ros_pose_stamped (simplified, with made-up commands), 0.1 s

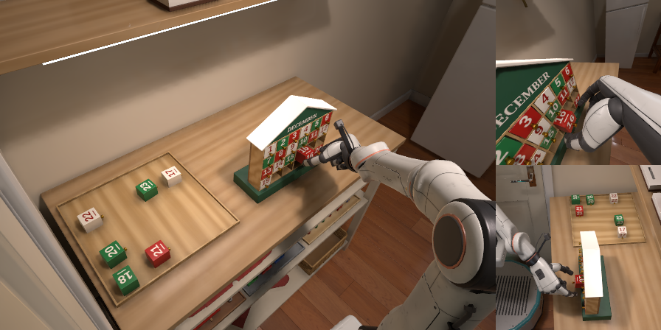R 571 -316 134, 66 23 -72, 22 -97 -11, 52, tips 21 16 177, 21 117 178, 9 62 105, -14 57 93, -31 55 84. Base. Camera 89 345 852, 55 -44 -71, -58 -81 6
pose: {position: {x: 0.5708, y: -0.3160, z: 0.1339}, orientation: {x: -0.923, y: -0.086, z: -0.365, w: 0.091}}
gripper: {position: 0.0516}
thumb: {thumb_x: 0.0212, thumb_y: 0.0163, thumb_z: 0.1766}
index: {index_x: 0.0214, index_y: 0.1169, index_z: 0.1783}
middle: {middle_x: 0.0090, middle_y: 0.0617, middle_z: 0.1049}
ring: {ring_x: -0.0138, ring_y: 0.0568, ring_z: 0.0932}
little: {little_x: -0.0306, little_y: 0.0554, little_z: 0.0842}
base: {forward: 0.0000, left: 0.0000, turn_left: 0.000}

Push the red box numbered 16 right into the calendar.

pose: {position: {x: 0.5700, y: -0.3207, z: 0.1332}, orientation: {x: -0.909, y: -0.101, z: -0.388, w: 0.112}}
gripper: {position: 0.0514}
thumb: {thumb_x: 0.0206, thumb_y: 0.0171, thumb_z: 0.1769}
index: {index_x: 0.0215, index_y: 0.1165, index_z: 0.1783}
middle: {middle_x: 0.0091, middle_y: 0.0619, middle_z: 0.1046}
ring: {ring_x: -0.0138, ring_y: 0.0564, ring_z: 0.0925}
little: {little_x: -0.0299, little_y: 0.0560, little_z: 0.0834}
base: {forward: 0.0001, left: 0.0000, turn_left: 0.000}
